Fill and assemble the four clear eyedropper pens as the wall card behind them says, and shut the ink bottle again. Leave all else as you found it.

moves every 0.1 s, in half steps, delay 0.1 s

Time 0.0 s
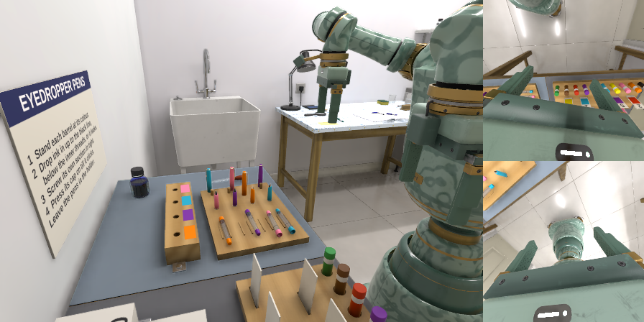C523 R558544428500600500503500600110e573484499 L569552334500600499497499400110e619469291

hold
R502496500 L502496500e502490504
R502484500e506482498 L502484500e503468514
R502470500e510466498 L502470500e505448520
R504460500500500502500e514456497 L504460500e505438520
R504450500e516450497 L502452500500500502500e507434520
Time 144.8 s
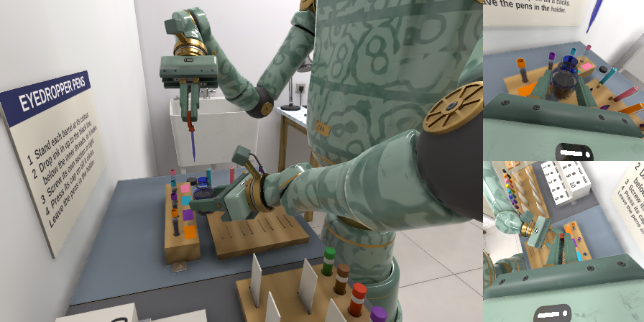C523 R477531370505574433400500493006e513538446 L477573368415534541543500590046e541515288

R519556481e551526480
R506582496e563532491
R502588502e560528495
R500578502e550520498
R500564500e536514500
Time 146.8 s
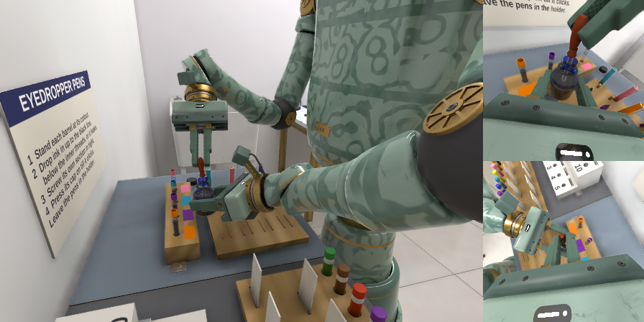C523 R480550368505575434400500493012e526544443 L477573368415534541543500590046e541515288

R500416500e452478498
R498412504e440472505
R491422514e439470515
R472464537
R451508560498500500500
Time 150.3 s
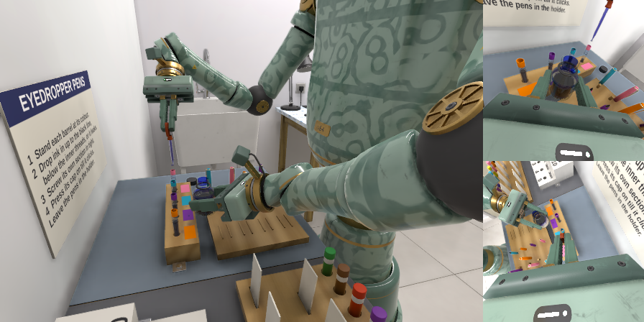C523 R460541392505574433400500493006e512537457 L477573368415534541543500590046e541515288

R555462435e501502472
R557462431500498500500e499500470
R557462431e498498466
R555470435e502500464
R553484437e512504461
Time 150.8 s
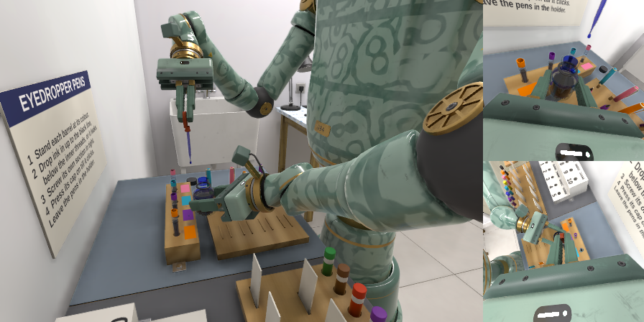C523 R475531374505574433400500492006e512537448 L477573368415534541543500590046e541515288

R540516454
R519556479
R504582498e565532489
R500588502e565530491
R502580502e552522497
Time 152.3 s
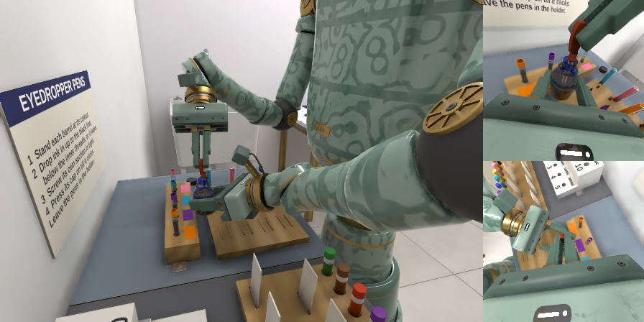C523 R480553368505574433400500492006e529545443 L477573368415534541544500590046e541515288

hold
hold
R500500502
R500504502
R498508502
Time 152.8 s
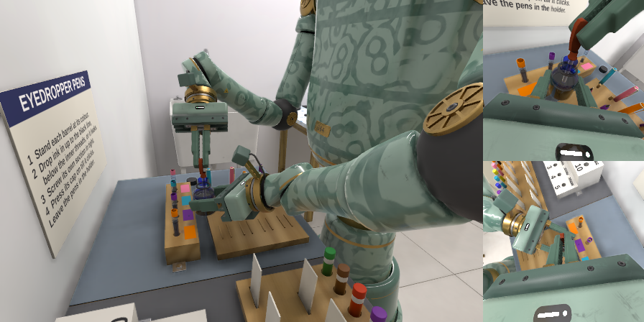C523 R480554368505574433400500492006e529545443 L477573368415534541543500590046e541515288

R498508502
R500510500
R502510500
R502506500
hold
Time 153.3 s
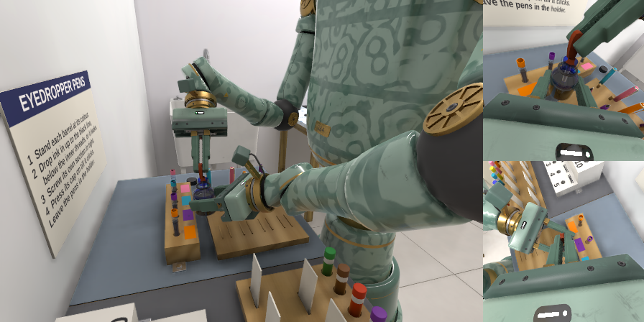C523 R480556368505574433400500492006e530545443 L477573368415534541543500590046e541515288

hold
R500498500
hold
hold
hold
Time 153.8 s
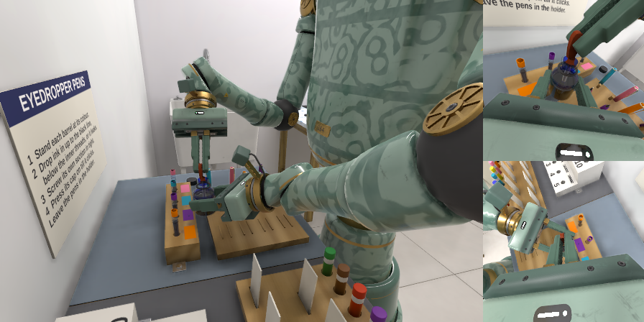C523 R479556368505574433400500492006e530545443 L477573368415534541544500590046e541515288

hold
R500500500500500502504
hold
R502498500500500500500
hold
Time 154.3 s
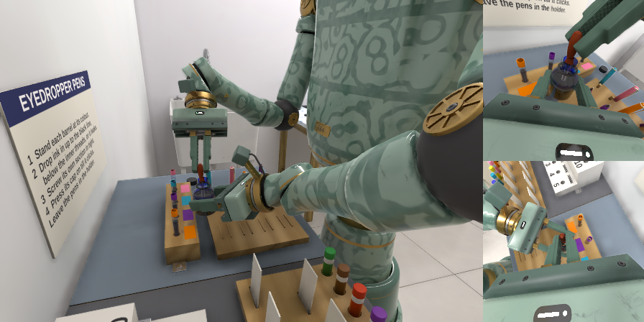C523 R479556368505574433400499492011e530545443 L477573368415534541543500590046e541515288

hold
hold
hold
R500494502
R500486502
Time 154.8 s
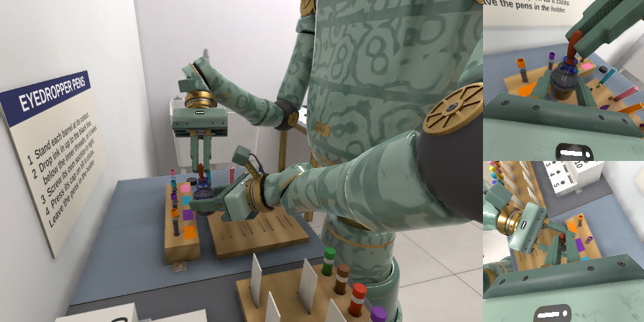C523 R479556368505574433400500492011e530545443 L477573368415534541543500590046e541515288

R500470500
R500452500
R502432500
R500418500e450478500
R496412504e442472501
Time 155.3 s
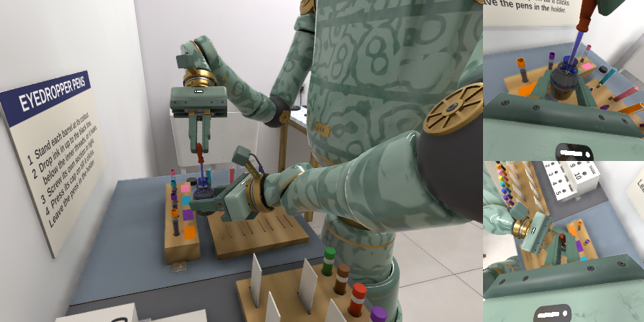C523 R479541368504574433400499493011e521542444 L477573368415534541543500590046e541515288

R489422512e439468511
R472464537e461480526
R453506560e484496539
R442530571e498502540
R442534571e500502536
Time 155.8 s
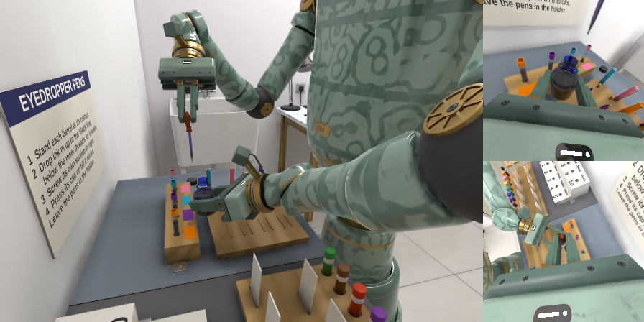C523 R472533377505574433400499492011e512538449 L477573368415534541544500590046e541515288

R442536571e500500532
R447536567e499498528
R455534556e499498520
R470528539e502500510
R485516519
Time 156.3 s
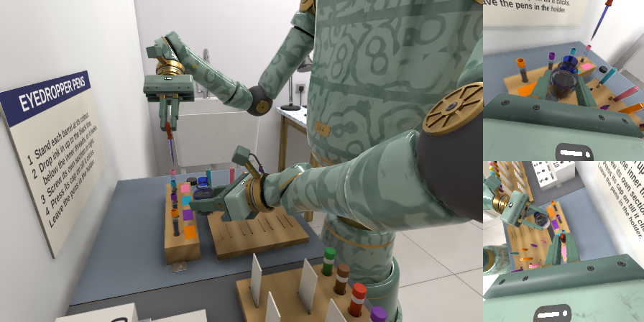C523 R457543396505574433400500492011e512538457 L477573368415534541543500590046e541515288

hold
hold
hold
hold
R502514500
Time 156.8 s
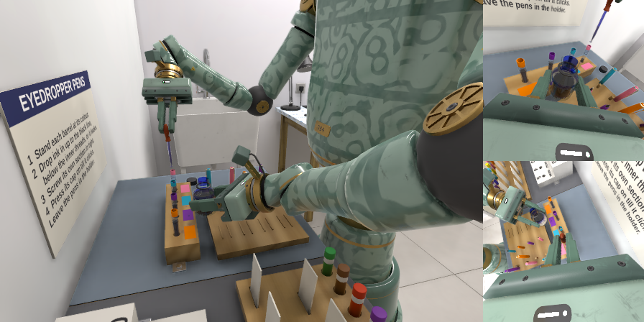C523 R456544396505574433400499492011e512538457 L477573368415534541543500590046e541515288

R502526500
R502518500500502498500
hold
R500500500500500500500
hold
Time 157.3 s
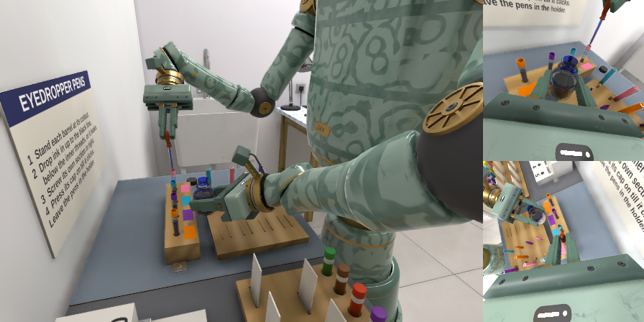C523 R456548396505574433400500493011e514539457 L477573368415534541543500590046e541515288

hold
R502498500500500500497
hold
hold
R500500500500500500497
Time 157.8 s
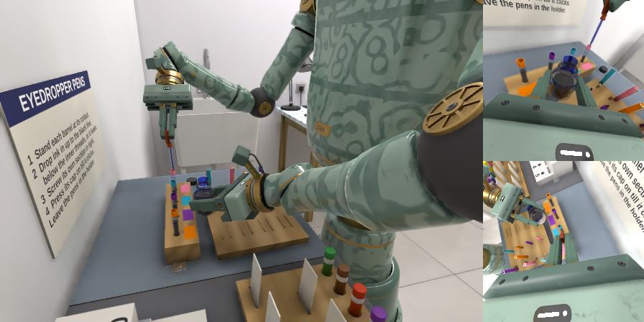C523 R457548396505574433400500493007e514539457 L477573368415534541543500590046e541515288

hold
hold
hold
hold
R502496500
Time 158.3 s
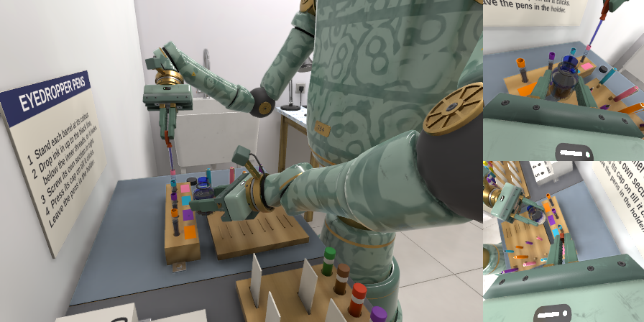C523 R456548396505574433400500493006e514539457 L477573368415534541543500590046e541515288

R502480498
R506464494
R521460475e492496496
R538462454e499500482
R551462438e501502476
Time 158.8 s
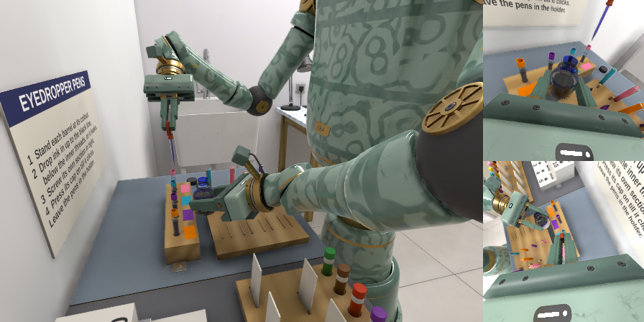C523 R461540391505574433400500493006e512538456 L477573368415534541543500590046e541515288

R555462433e499500472
R555462433e498498468
R555462433e498498466
R553476435e504500462
R549496444e518508463
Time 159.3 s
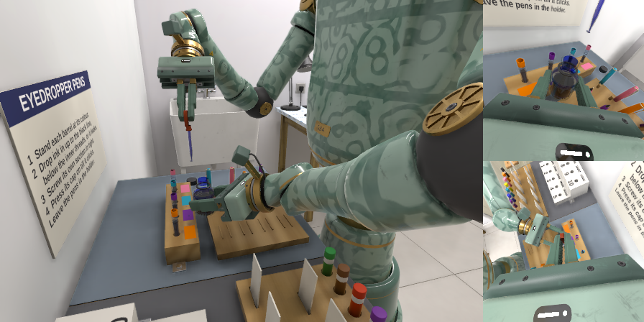C523 R476531372505574433400500493006e512537447 L477573368415534541543500590046e541515288

R530536467e541522472
R508570490e559530485
R500586500e564530493
R502586502e558524497
R502572502e546518498
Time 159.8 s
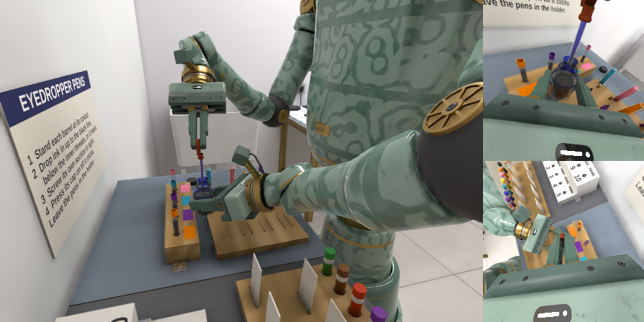C523 R479548368505574433400501493006e526544442 L477573368415534541543500590046e541515288

R500554502500500502500
R500528500
hold
hold
hold
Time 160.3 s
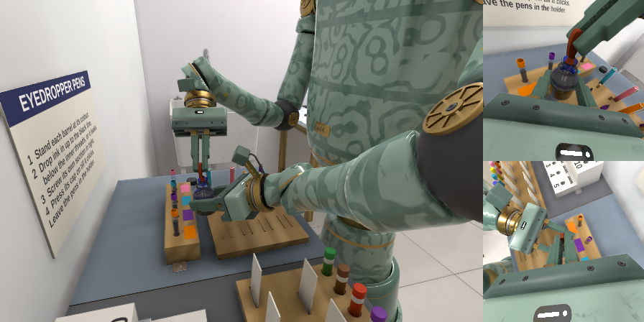C523 R479556368505574433400500493006e530545442 L477573368415534541543500590046e541515288

R502500500500500500505
hold
hold
hold
hold
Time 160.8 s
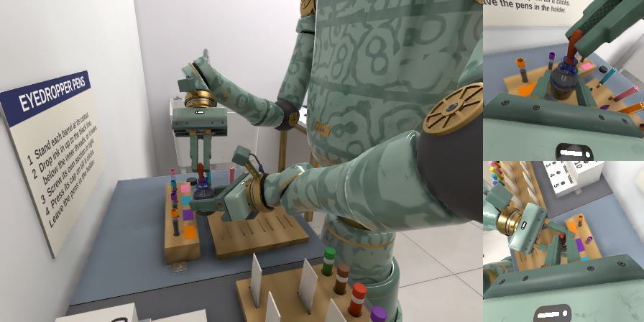C523 R479556368505574433400500493012e530545442 L477573368415534541543500590046e541515288

R500498502
hold
hold
hold
R500494500
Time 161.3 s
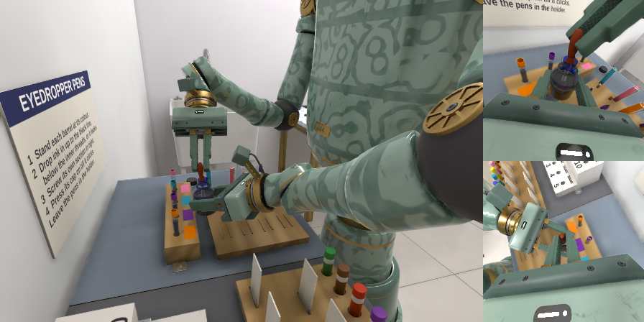C523 R479556368505574433400500493012e530545443 L477573368415534541543500590046e541515288

R500486500
R500470500
R500452500
R502430500e462484496
R500416500e450478498
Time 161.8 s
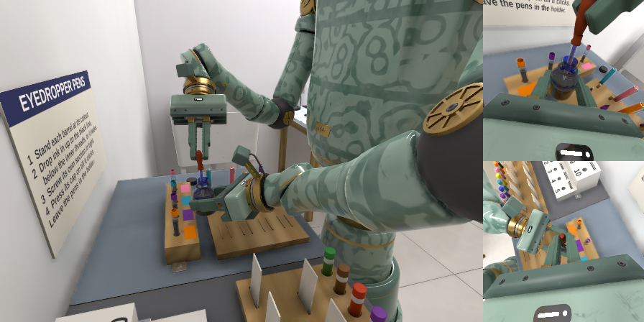C523 R479545368505574433400500493012e524543443 L477573368415534541543500590046e541515288

R496412502e438470505
R491422512e435468513
R472464537e459480528
R453508560e486496537
R445530569e500502538
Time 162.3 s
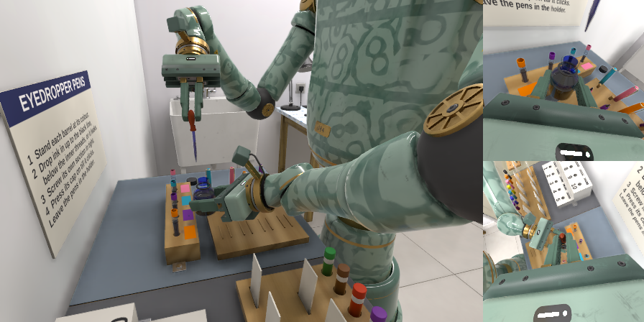C523 R473532375505574433400500493012e512538448 L477573368415534541544500590046e541515288

R442536571e500502536
R442536571e498500534
R447536567e499498528
R457534556e501500518
R470530539
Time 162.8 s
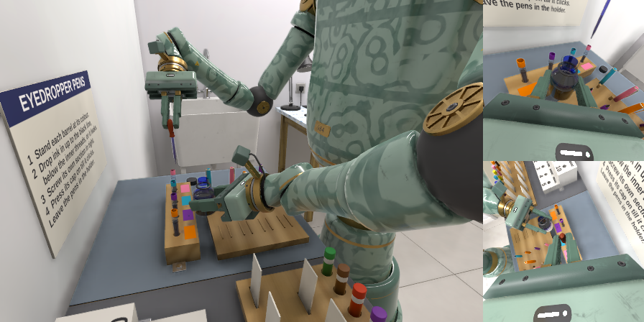C523 R458542394505574433400500492012e512538456 L477573368415534541543500590046e541515288

R485518517
hold
R502498500
R502498500
hold
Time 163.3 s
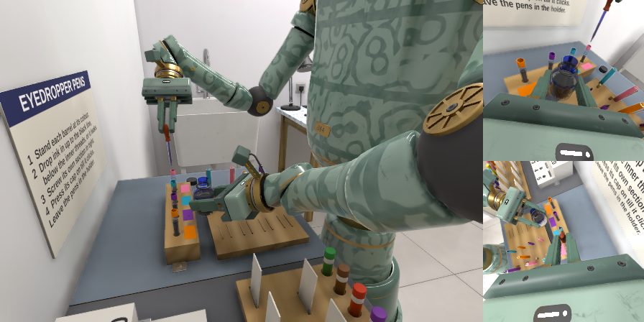C523 R456544396505574433400500492012e512538457 L477573368415534541544500590046e541515288

hold
R502512500
R504524500
R504518500
hold
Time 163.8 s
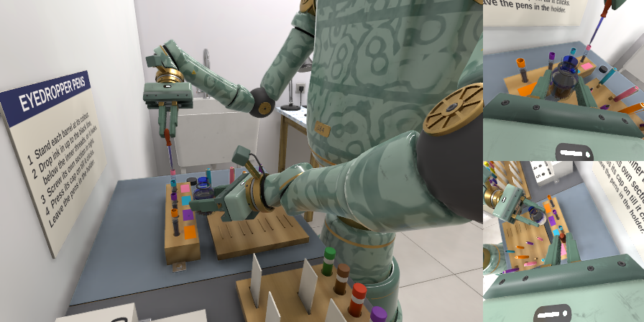C523 R457547396505574433400500492012e514539456 L477573368415534541543500590046e541515288

hold
hold
R500498500500500500497
hold
hold
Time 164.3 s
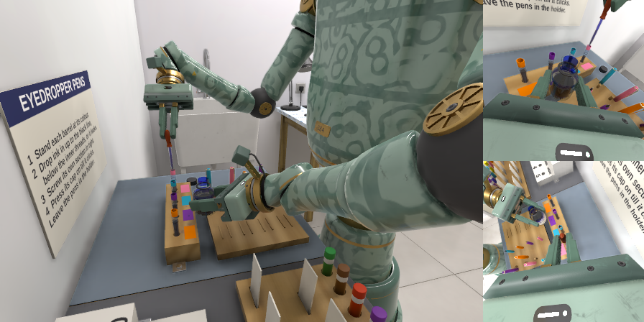C523 R457547396505574433400500492008e514539456 L477573368415534541543500590046e541515288

R502500502500500500497
hold
hold
R500498500
hold
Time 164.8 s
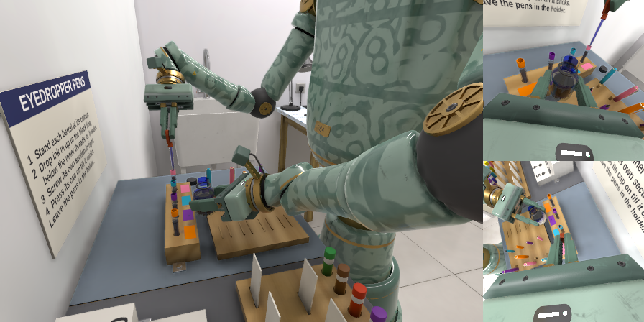C523 R457547396505574433400500492006e514539456 L477573368415534541543500590046e541515288

hold
hold
hold
hold
hold
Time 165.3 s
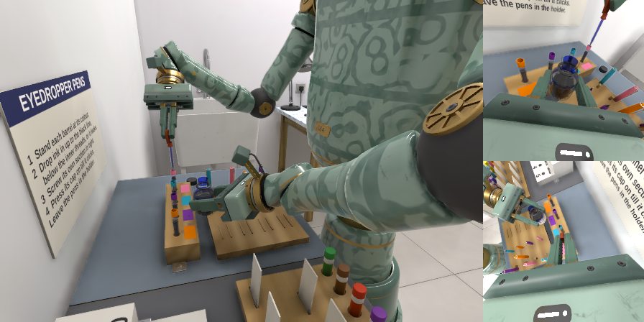C523 R457547396505574433400500492006e514539456 L477573368415534541543500590046e541515288

hold
hold
hold
hold
hold
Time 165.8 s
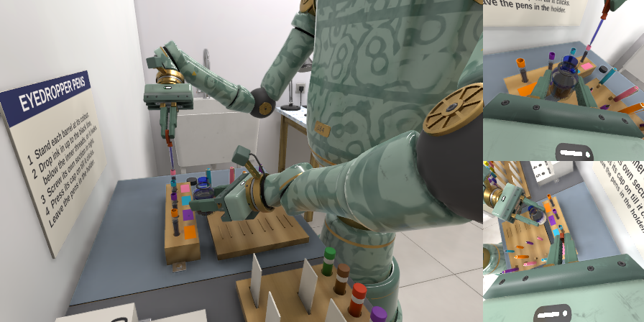C523 R457547396505574433400500492006e514539456 L477573368415534541543500590046e541515288

hold
hold
hold
hold
hold
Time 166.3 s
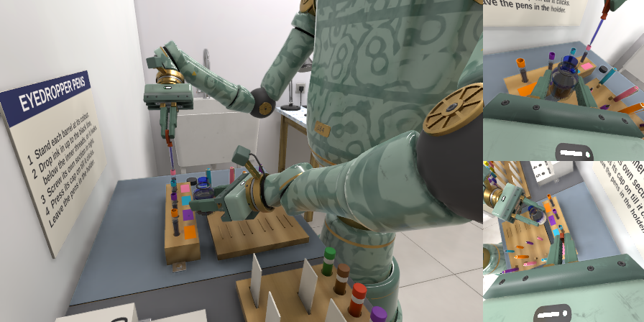C523 R457547396505574433400500492006e514539456 L477573368415534541543500590046e541515288

hold
hold
hold
hold
hold
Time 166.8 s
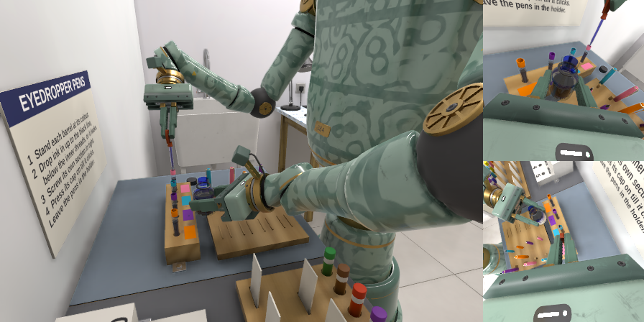C523 R457547396505574433400500492006e514539456 L477573368415534541543500590046e541515288

hold
hold
hold
hold
hold
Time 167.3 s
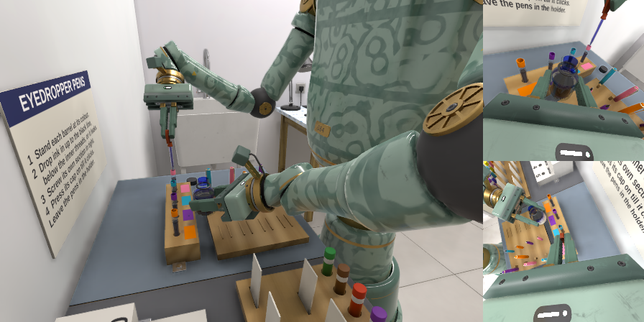C523 R457547396505574433400500492006e514539456 L477573368415534541543500590046e541515288

hold
hold
R500484500
R500470500
R502478500
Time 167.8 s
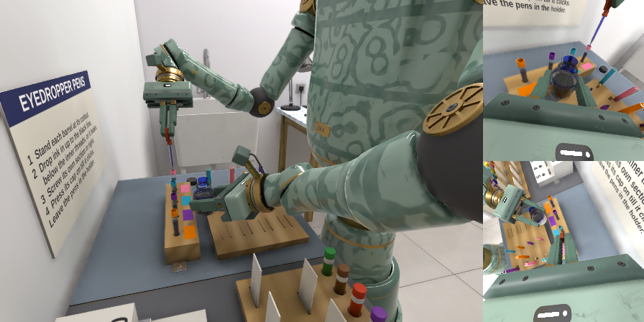C523 R457544396505574433400500492006e513538457 L477573368415534541543500590046e541515288

hold
hold
hold
hold
R506484504502496508500e502500500
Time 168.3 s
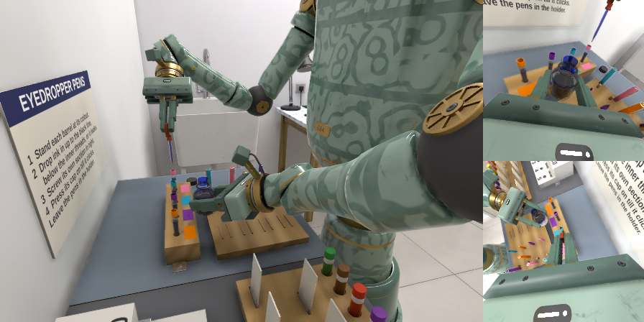C523 R457544396505574433400500492006e512538458 L477573368415534541543500590046e541515288

R515478511505490520500
R533510524510478543500
R548546536517464563500e592548496
R556562543523458569500e619552488
R556566543527456569500
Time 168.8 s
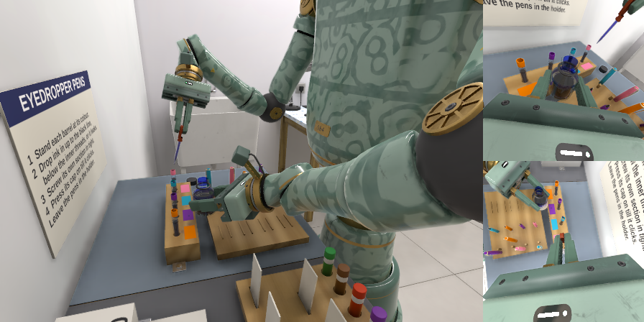C523 R466549403486580441414461467007e529546458 L477573368415534541544500590046e541515288

R556566545533456568500
R556564545539456564500
R556564547543454560500
R556564547545454558500
R556564547551454557500
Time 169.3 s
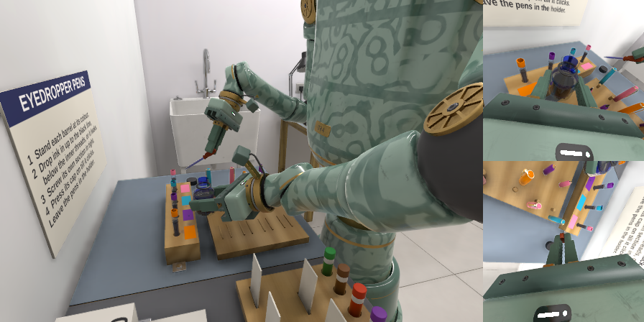C523 R482567416458582460469446422007e564547471 L477573368415534541544500590046e541515288

R556562547556456553500e588454584
R556560547558458549500e575450574
R554558545558460545500e559452561
R544550536548468534500
R531540526537478522500
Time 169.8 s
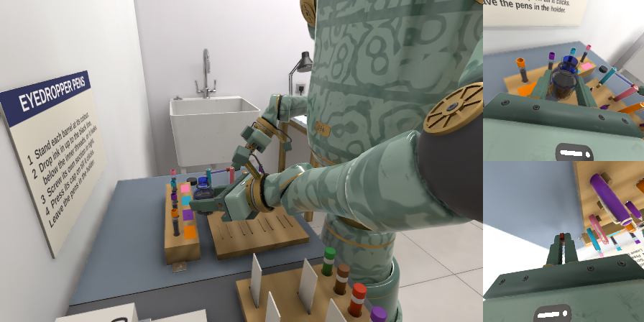C523 R496583428436574480519490402007e582535490 L477573368415534541544500590046e541515288

R515534513519490511500
R504528504506498504500
R500516502
hold
hold
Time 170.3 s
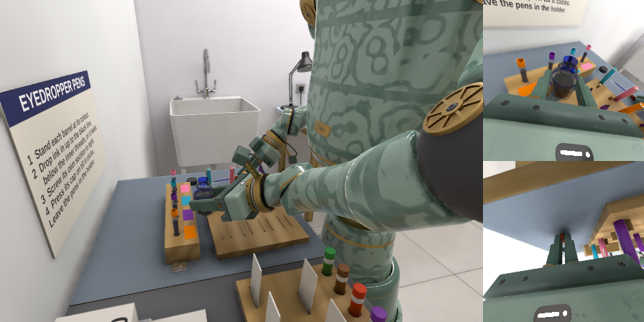C523 R498589429433573484524500403007e583534490 L477573368415534541543500590046e541515288

hold
hold
R498500500500500500535
hold
hold
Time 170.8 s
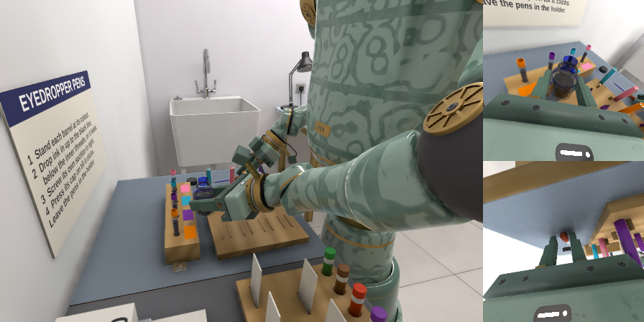C523 R498589429433573484524500403042e583535490 L477573368415534541543500590046e541515288

hold
R498486500500500498500
R492464498502498496500
R468464496507498484500
R436482491512498467500e418552452
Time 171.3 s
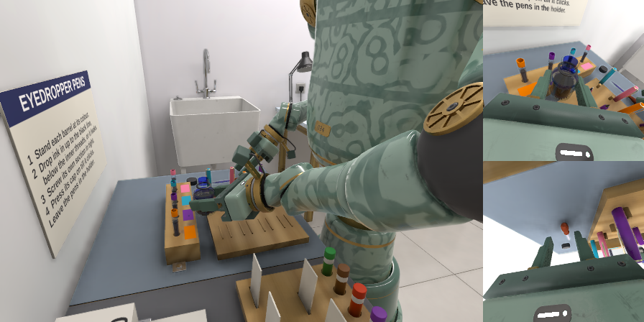C523 R495584429437576485525501403042e579536490 L477573368415534541543500590046e541515288

R417494484516494455500e384568416
R411496482517492449500e367560395
R411494482517492449500e358538383
R413492484515490449500e354514379
R425496486512492453500
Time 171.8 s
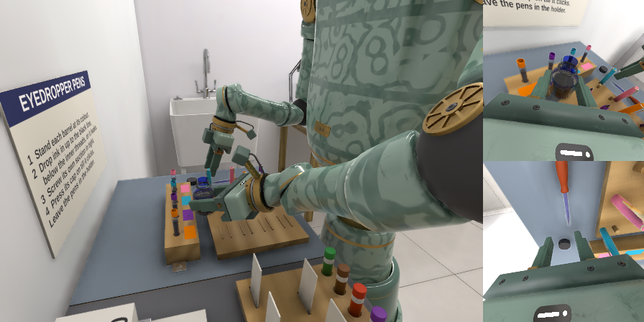C523 R471583425479598495532502405042e543549462 L477573368415534541543500590046e541515288

R446508489512492459500
R472512495509494472500
hold
R500500502500500498500
hold
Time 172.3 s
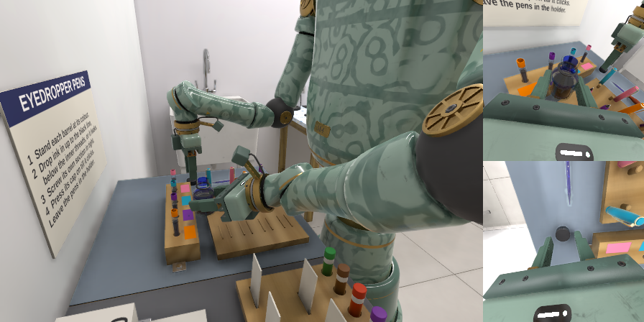C523 R463585423500600500537500407042e528546451 L477573368415534541544500590046e541515288

hold
L500500500
hold
hold
R502514502
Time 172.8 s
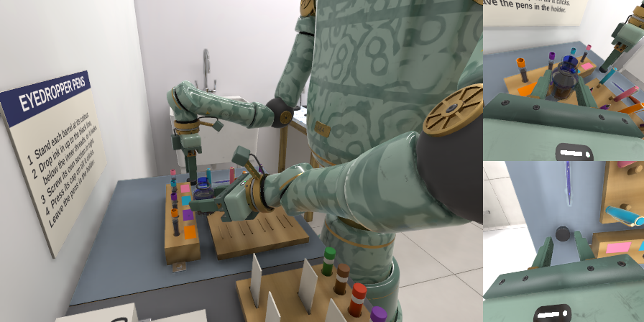C523 R463585423500600500537500407042e528546451 L477573368415534541543500590046e541515288

R500528504
R500530504
R500526502
R502516502
hold
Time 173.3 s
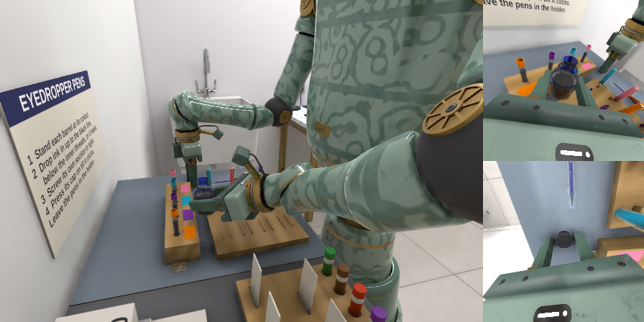C523 R463592424500600500537500407042e528545454 L477574368415534541543500590046e541515288

hold
R500498500500500500460
R500498500500500500460
R500500500500500502490
R500500500500500502490
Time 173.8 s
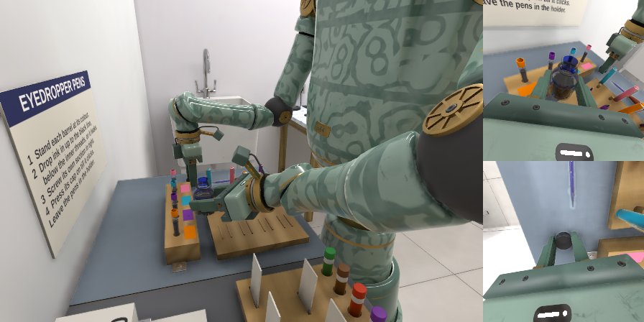C523 R463592424500600500537500407029e528546455 L477574368415534541543500590046e541515288

R502498500500500500490
hold
hold
R500500500e487492523
Re471484553
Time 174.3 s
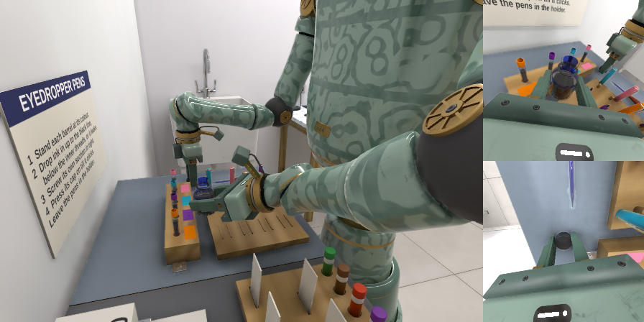C523 R463592423500600500537500407029e527545457 L477573368415534541543500590046e541515288

Re461478564
Re459472564
Re457466560
Re455462554
R500498502e454460548
